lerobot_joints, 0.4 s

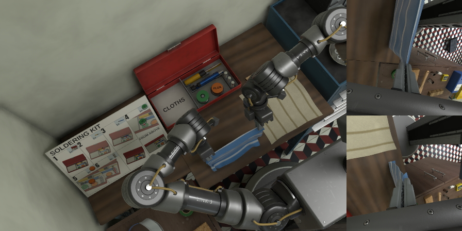R joints 116 -8 -97 100 -61 41 117, 328 95 198, -35 6 -94, -94 -1 35, 2. L joints 134 49 -124 133 -72 41 80, 326 313 199, -35 -8 -93, -94 -1 35, 2. Torso joints 725. Base. Camera 76 415 1428, 35 -6 -94, -49 -86 -13
{"right_j1.pos": 115.9, "right_j2.pos": -8.4, "right_j3.pos": -97.3, "right_j4.pos": 100.0, "right_j5.pos": -60.6, "right_j6.pos": 40.5, "right_j7.pos": 117.3, "right_grip.pos": 2, "left_j1.pos": 133.7, "left_j2.pos": 49.1, "left_j3.pos": -123.9, "left_j4.pos": 132.8, "left_j5.pos": -71.8, "left_j6.pos": 41.5, "left_j7.pos": 80.4, "left_grip.pos": 2, "t1.pos": 724.6, "forward.pos": 0.0, "left.pos": 0.0, "turn_left.pos": 0.0}

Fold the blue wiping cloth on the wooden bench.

{"right_j1.pos": 112.0, "right_j2.pos": -10.7, "right_j3.pos": -106.4, "right_j4.pos": 91.7, "right_j5.pos": -59.4, "right_j6.pos": 36.2, "right_j7.pos": 107.5, "right_grip.pos": 0, "left_j1.pos": 124.3, "left_j2.pos": 45.6, "left_j3.pos": -126.9, "left_j4.pos": 123.7, "left_j5.pos": -68.8, "left_j6.pos": 30.4, "left_j7.pos": 74.2, "left_grip.pos": 0, "t1.pos": 724.8, "forward.pos": -0.1, "left.pos": 0.0, "turn_left.pos": 0.0}
